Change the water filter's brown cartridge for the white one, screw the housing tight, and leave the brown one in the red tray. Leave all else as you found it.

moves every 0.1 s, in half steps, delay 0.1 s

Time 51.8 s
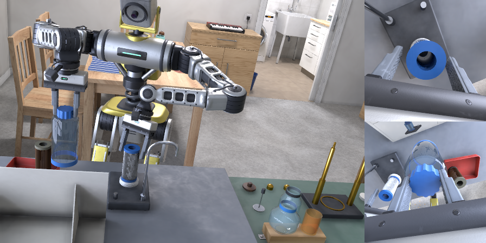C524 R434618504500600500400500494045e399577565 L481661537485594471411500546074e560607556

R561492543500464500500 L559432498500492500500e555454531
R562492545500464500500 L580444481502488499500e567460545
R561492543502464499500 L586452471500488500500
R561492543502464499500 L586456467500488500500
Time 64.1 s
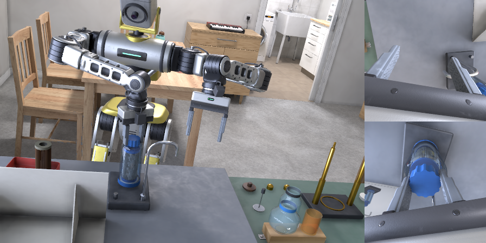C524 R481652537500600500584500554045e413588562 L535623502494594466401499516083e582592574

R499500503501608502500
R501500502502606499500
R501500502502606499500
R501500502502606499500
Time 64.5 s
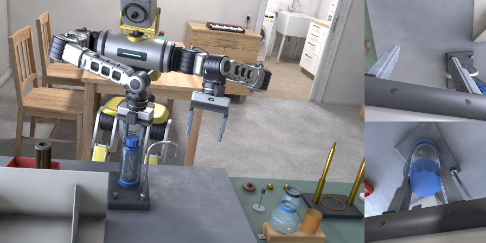C524 R481652537500600500594500466045e414586563 L535623502494594466401499516083e582592574

R501500502502606499500
R501500502502606499500
R501500502502606499500
R501500502500608500500
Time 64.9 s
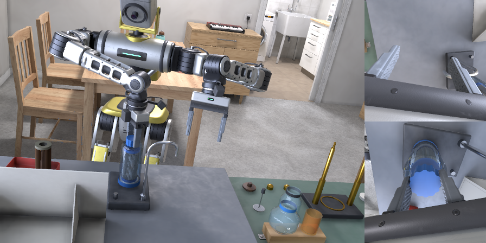C524 R481653537500600500541500409045e415584563 L535623502494594466401499516083e582592574

R501500502500584500500
R500500500500540500500
hold
hold
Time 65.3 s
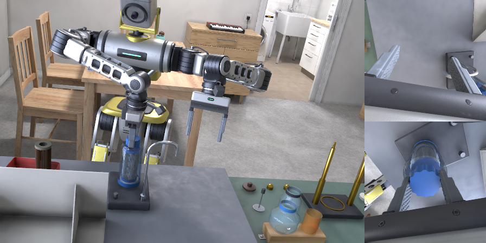C524 R481653537500600500493500400045e415582563 L535623502494594466401499516083e582592574

R500500500500500500512
hold
hold
hold
R500500500500492500500
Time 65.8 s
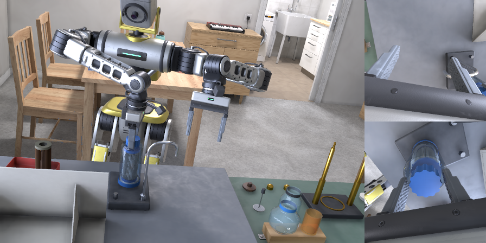C524 R481653538500600500493500400057e415582563 L535623502494594466401499516083e582592574

R500500500500454500500
R500500500500414500500
R500500500500398500500
R500500500502396499500
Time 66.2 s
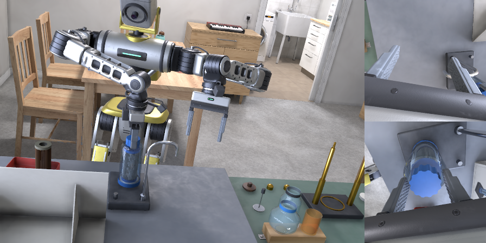C524 R481653538500600500517500401057e415583563 L535623502494594466401499516083e582592574

R500500500500394500500
R500500500500394500500
R500500500500394500500
R499500498500394500500
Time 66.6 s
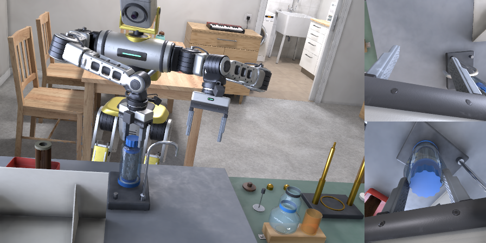C524 R481653538500600500583500444057e414586563 L535623502494594466401499516083e582592574

R500500500500394500500
R500500500500394500500
R500500500500394500500
R500500500500394500500
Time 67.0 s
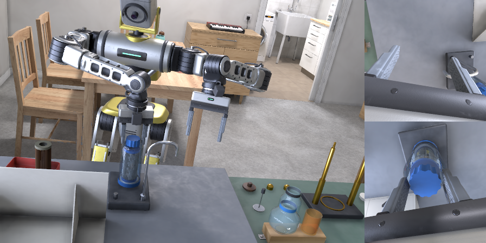C524 R481652537500600500598500520057e414588562 L535623502494594466401499516083e582592574

R500500500500394500500
R500500500502394499500
R501500502502394499500
R500500500500394500500
